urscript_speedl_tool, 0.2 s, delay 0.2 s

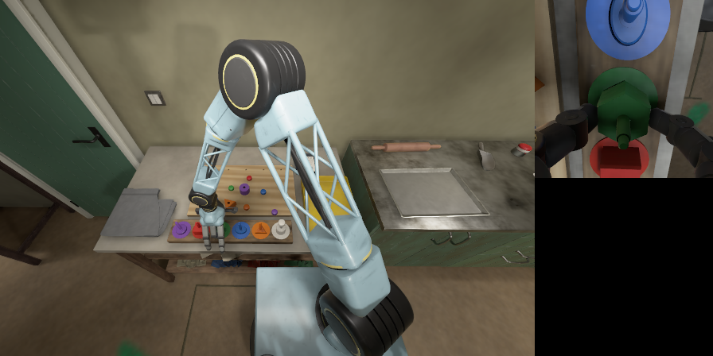R -220 850 395, 0 100 -1, 0 -1 -100, 46, tips 0 -36 176, 30 108 171, 0 33 178, -30 95 176. Base. Camera 925, 0 78 62, 100 0 0

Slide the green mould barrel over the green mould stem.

speedl(in_tool([0.004, 0.000, 0.003, 0.00, 0.00, 0.00]), a=5)
rq_move(203)
set_thumb([0.000, 0.000, 0.000])
set_index([0.000, 0.000, 0.000])
set_middle([0.000, 0.000, 0.000])
set_ring([0.000, 0.000, 0.000])
set_base([0.000, 0.000, 0.00])
